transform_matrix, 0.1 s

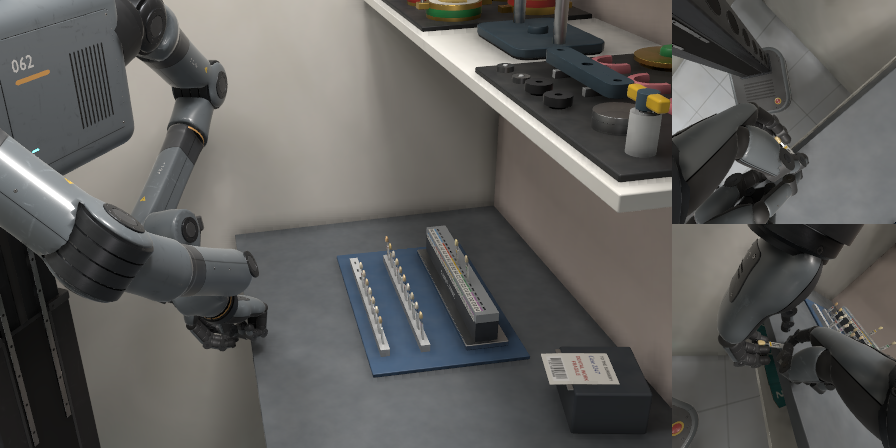R 246 178 9, 1 6 -100, 9 99 6, 0, tips 36 77 95, 30 110 120, 6 41 65, -13 37 59. L 208 225 20, 69 37 -62, 54 30 79, 27, tips 35 -26 123, 26 -69 125, 6 -69 125, -15 -70 121. Base. Camera 890 -783 804, -38 81 -44, 91 41 -4
right matrix: -0.995 0.094 0.012 0.246 0.095 0.994 0.057 0.178 -0.007 0.058 -0.998 0.009; gripper: 0.000; thumb: 0.036 0.077 0.095; index: 0.030 0.110 0.120; middle: 0.006 0.041 0.065; ring: -0.013 0.037 0.059
left matrix: -0.479 0.538 0.693 0.208 0.878 0.299 0.374 0.225 -0.006 0.788 -0.616 0.020; gripper: 0.027; thumb: 0.035 -0.026 0.123; index: 0.026 -0.069 0.125; middle: 0.006 -0.069 0.125; ring: -0.015 -0.070 0.121
base: 0.000 0.000 0.000

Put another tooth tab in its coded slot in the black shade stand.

right matrix: -0.995 0.094 0.012 0.246 0.095 0.994 0.055 0.177 -0.007 0.056 -0.998 0.008; index: 0.030 0.110 0.121; middle: 0.006 0.040 0.065
left matrix: -0.480 0.537 0.694 0.207 0.877 0.302 0.373 0.224 -0.009 0.787 -0.616 0.021; index: 0.026 -0.070 0.125
